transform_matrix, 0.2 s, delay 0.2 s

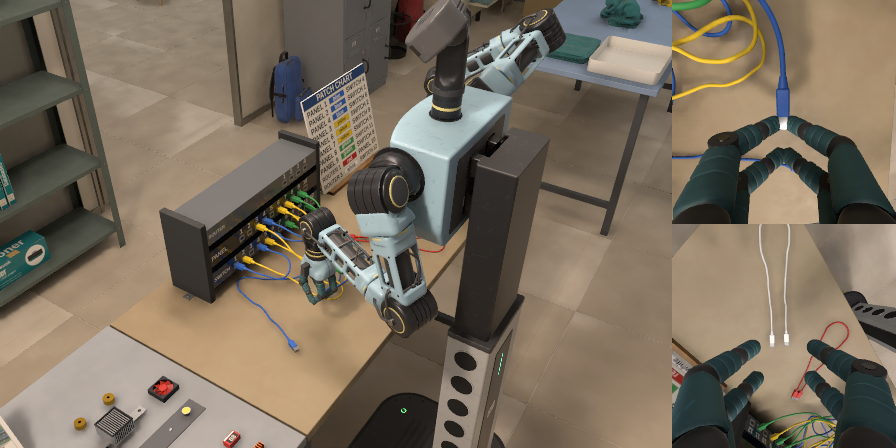R 268 -422 229, 0 0 -100, -81 59 0, 44, tips 19 -30 131, 19 30 131, -19 30 131, -19 -30 131. L 275 150 85, 0 0 -100, -97 24 0, 1, tips 19 8 131, 19 -9 131, -19 -4 130, -19 5 130. Base. Camera -451 1171 1219, 45 -67 -59, -83 -55 0
right matrix: -0.590 -0.807 0.000 0.268 -0.807 0.590 0.003 -0.422 -0.003 0.001 -1.000 0.229; gripper: 0.044; thumb: 0.019 -0.030 0.131; index: 0.019 0.030 0.131; middle: -0.019 0.030 0.131; ring: -0.019 -0.030 0.131
left matrix: -0.241 -0.970 0.003 0.275 -0.970 0.241 0.001 0.150 -0.001 -0.002 -1.000 0.085; gripper: 0.001; thumb: 0.019 0.008 0.131; index: 0.019 -0.009 0.131; middle: -0.019 -0.004 0.130; ring: -0.019 0.005 0.130
base: 0.000 0.000 0.000

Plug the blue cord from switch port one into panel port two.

right matrix: -0.590 -0.807 0.002 0.268 -0.807 0.590 0.003 -0.423 -0.004 0.001 -1.000 0.229; gripper: 0.045; index: 0.019 0.031 0.131
left matrix: -0.260 -0.966 0.002 0.280 -0.966 0.260 0.003 0.130 -0.004 -0.001 -1.000 0.084; gripper: 0.000; thumb: 0.019 -0.021 0.113; index: 0.019 0.034 0.091; middle: -0.019 0.034 0.096; ring: -0.019 -0.034 0.095
base: -0.002 0.013 0.013
